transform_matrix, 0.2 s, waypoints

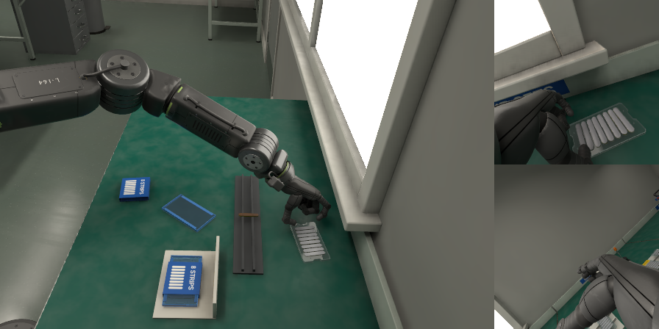R 486 -30 322, -15 98 -10, 98 16 8, 81, tips 13 -10 103, 18 89 104, 3 90 105, -11 90 102, -24 88 86. L 354 779 23, 32 -11 -94, -34 -94 -1, 30, tips 13 -10 91, 13 -69 91, 5 -37 62, -8 -34 55, -18 -33 49. Base. Camera 740 303 630, -63 49 -61, 58 81 5
right matrix: -0.094 0.984 -0.155 0.486 0.087 0.163 0.983 -0.030 0.992 0.079 -0.101 0.322; gripper: 0.081; thumb: 0.013 -0.010 0.103; index: 0.018 0.089 0.104; middle: 0.003 0.090 0.105; ring: -0.011 0.090 0.102; little: -0.024 0.088 0.086
left matrix: 0.884 -0.337 0.325 0.354 -0.319 -0.942 -0.108 0.779 0.342 -0.008 -0.940 0.023; gripper: 0.030; thumb: 0.013 -0.010 0.091; index: 0.013 -0.069 0.091; middle: 0.005 -0.037 0.062; ring: -0.008 -0.034 0.055; little: -0.018 -0.033 0.049
base: 0.000 0.000 0.000

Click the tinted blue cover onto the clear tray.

right matrix: -0.094 0.983 -0.154 0.486 0.086 0.163 0.983 -0.030 0.992 0.079 -0.100 0.322
left matrix: 0.884 -0.337 0.324 0.354 -0.319 -0.942 -0.109 0.780 0.342 -0.007 -0.940 0.027; gripper: 0.031; middle: 0.005 -0.037 0.061; little: -0.018 -0.033 0.050
